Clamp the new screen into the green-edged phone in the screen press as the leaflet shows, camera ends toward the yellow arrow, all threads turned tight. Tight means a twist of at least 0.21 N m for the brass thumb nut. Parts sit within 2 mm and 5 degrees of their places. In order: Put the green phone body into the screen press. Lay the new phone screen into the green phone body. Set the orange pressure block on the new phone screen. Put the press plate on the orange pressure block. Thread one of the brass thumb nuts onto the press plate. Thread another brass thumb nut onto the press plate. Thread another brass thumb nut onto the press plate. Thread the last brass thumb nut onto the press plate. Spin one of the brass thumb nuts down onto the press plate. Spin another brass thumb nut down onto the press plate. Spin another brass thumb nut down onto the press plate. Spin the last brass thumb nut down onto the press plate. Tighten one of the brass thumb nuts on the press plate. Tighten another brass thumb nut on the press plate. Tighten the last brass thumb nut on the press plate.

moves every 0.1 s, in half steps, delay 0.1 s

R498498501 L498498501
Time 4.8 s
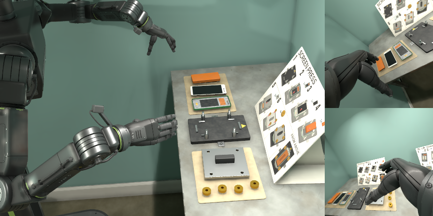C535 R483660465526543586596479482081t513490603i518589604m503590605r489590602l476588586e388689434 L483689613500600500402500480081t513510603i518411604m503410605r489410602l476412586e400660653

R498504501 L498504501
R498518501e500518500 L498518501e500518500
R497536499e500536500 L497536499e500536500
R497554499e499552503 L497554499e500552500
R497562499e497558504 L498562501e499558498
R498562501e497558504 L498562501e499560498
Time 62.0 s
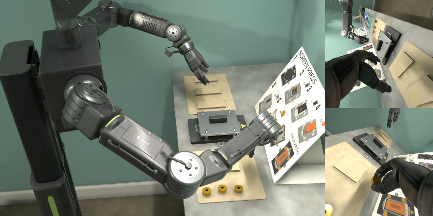C535 R553723508500600500495500600021t513521604i520554605m505555605r492534548l482534543e501679436 L524713602557582507488500599072t513503605i520419606m505418605r492466556l482467550e430662648

R481486644t502513497m500495498r499501499l500501499
R481488644t501513497e537498598
R481490644
R481492644
R481494644
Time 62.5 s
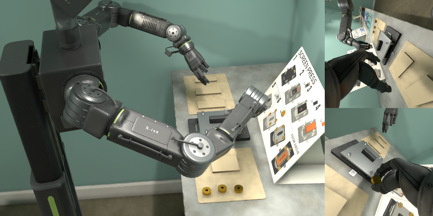C535 R549721537499600500495500600020t513521604i520554605m506555605r491535547l482535542e508679456 L524713602557582507488500599072t513503605i520419606m505418605r492466556l482467550e430662648

R480494642
R481496639
R482504623
R485516600
R488526569
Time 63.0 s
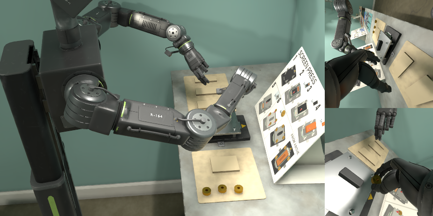C535 R546722564499600500495500600020t513521604i520554605m506555605r491535547l482535542e509678480 L524713602557582507488500599072t513503605i520419606m505418605r492466556l482467550e430662648

R494530538
R496526515
R499516503
hold
R498502496
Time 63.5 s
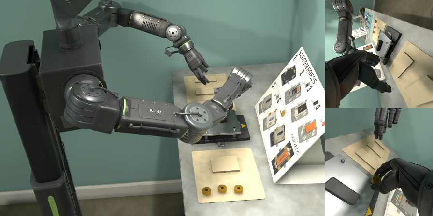C535 R546726570500600500495500600020t513521604i520554605m506555605r491535547l482535542e507680485 L524713602557582507488500599072t513503605i520419606m505418605r492466556l482467550e430662648

hold
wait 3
R497498495
hold
hold
hold
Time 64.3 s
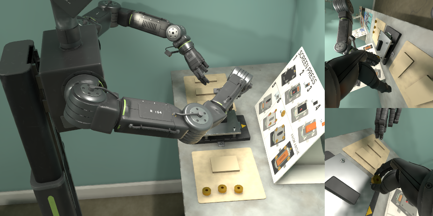C535 R546727569500600500495500600020t513521604i520554605m506555605r491535547l482535542e507680485 L524713602557582507488500599072t513503605i520419606m505418605r492466556l482467550e430662648

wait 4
R497500495503502501500t502512497r500501500
R498504492507504501500
R498508492507510501500
R497510495505518502500
R496508497503522501500e500504487
R497508499503522501500
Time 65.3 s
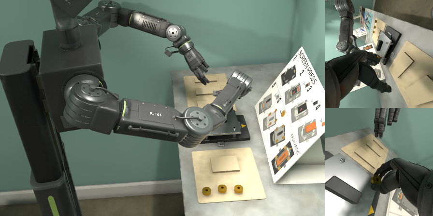C535 R546728569499600503501497600020t513521604i520554605m506555605r491536547l482535542e507682482 L524713602557582507488500599072t513503605i520419606m505418605r492466556l482467550e430662648

R497506499500518500500
R496504497500518500500
R498502496500540500500
R496500497501566502500
R496498497501586502500
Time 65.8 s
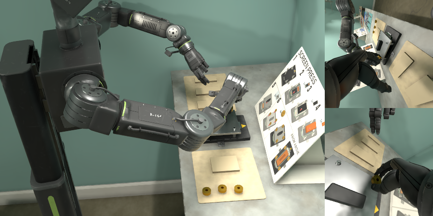C535 R546729569499600503516497599020t513521604i520554605m506555605r491536547l482535542e507682480 L524713602557582507488500599072t513503605i520419606m505418605r492466556l482467550e430662648

R497498499501590502500
R499498498501566502500
R499498498503538501500
hold
Rt504512497m499494498
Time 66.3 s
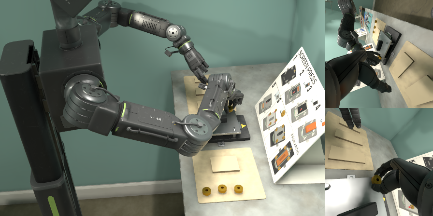C535 R546729569499600504562497578020t512522604i520554605m506555605r491536547l482535542e506685477 L524713602557582507488500599072t513503605i520419606m505418605r492466556l482467550e430662648

hold
hold
R497498499500506500500t501506499i499496499m500497499
R497498499500512500500t499500500i501500500m501500500
R496498497500514500500t499499500i500501500m501501500
